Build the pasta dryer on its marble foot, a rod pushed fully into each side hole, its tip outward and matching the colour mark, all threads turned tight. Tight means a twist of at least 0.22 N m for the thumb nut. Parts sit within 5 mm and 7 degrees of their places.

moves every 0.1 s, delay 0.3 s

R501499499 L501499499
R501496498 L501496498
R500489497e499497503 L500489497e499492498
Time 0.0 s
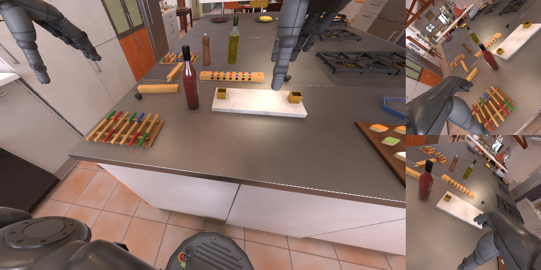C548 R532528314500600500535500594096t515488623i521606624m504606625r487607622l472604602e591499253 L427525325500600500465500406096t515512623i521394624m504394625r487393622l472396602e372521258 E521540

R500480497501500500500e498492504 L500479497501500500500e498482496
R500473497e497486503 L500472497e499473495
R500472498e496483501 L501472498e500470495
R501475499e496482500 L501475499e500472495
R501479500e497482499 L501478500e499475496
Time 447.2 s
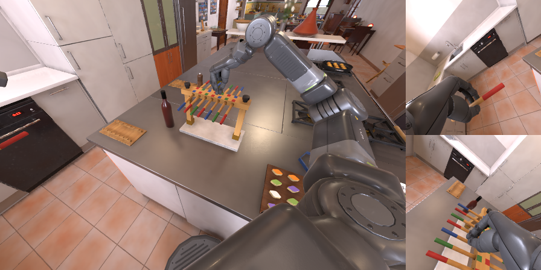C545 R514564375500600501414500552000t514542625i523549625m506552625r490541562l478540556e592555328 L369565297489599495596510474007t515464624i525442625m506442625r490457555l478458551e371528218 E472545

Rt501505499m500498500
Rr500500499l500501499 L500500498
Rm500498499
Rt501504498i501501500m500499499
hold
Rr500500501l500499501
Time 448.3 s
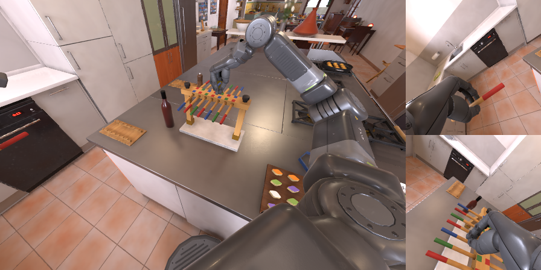C545 R514564375500600500415500552000t514541624i524548625m507552625r490541563l479540557e592555328 L369565297489599495596510474007t515464624i525442625m506442625r490457555l478458551e371528218 E472545

B499498484
Rr500500501 B499498472
L501498499 B499498461
B499497451
Rt500504498 B498496442
B498495435
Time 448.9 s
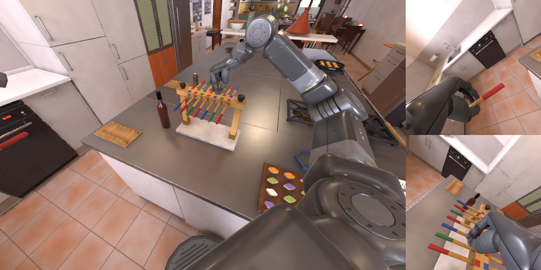C545 R515564375500600500415500552000t514541624i523548625m507552625r490541562l478540556e592555328 L369565296489599495596509474007t515464624i525442625m506442625r490457555l478458551e372529218 E472545

Rr500500499 B497495430
Rt501505499i501501500m499498499 B497494425
Rl501500499 B497494422
Rr500500499 B498495421
Rt501504499m500499500l500500499 B498495422
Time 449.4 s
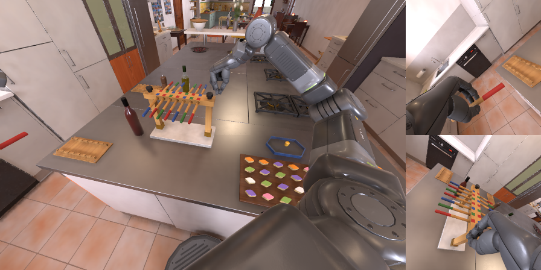C545 R515564375500600500415500552000t514541624i523548625m507552625r490541562l478540556e592555328 L369565296489599495596510474007t515464624i525442625m506442625r490457555l478458551e371528218 E472545

Ri500502500l500499500 B498495425
Rr500500501l500500501 B497495430
Rl500500501 B497495435
Ri501502500 B498496443
R500498498 B499497452
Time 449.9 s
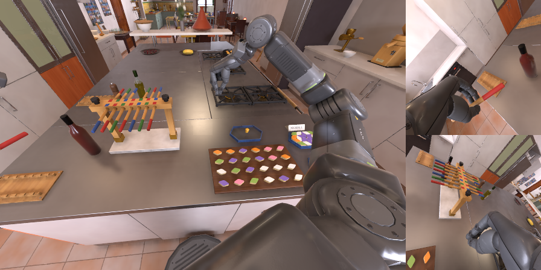C545 R514564375500600500415500552000t514541624i524548625m506552625r490541561l479540555e592555328 L369565296489599495596510474007t515464624i525442625m506442625r490457555l478458551e371528218 E472545

B499498462
B499498473
Rr500500501l501500501 B500499484
B500499493
B500499492
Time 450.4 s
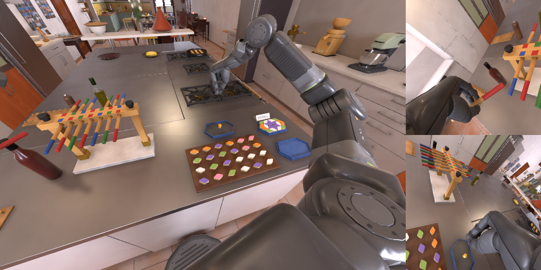C545 R514564375500600500415500552000t514541624i524548625m506551625r490541562l478540556e591555328 L369565297489599495596510474007t515464624i525442625m506442625r490457555l478458551e371528218 E472545

B500499482
B501498469
B501497458
B502496448
B502496440
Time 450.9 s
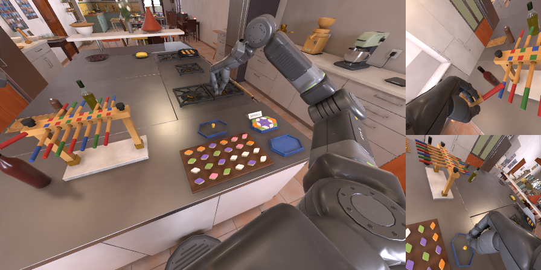C545 R514564375500600500415500552000t514541624i524548625m506551625r491541563l479540557e592555328 L369565297489599495596510474007t515464624i525442625m506442625r490457555l478458551e371529218 E472545

B502495433
B502495427
B502494423
B502494422
B502494421
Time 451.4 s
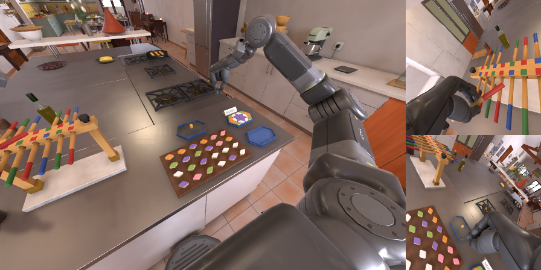C545 R514564375500600500415500552000t514541624i524548625m506551625r491541563l479540557e592555328 L369565297489599495596510474007t515464624i525442625m506442625r490457555l478458551e371528218 E472545

B501495422
B501495427
B502495431
B502495438
B501496447
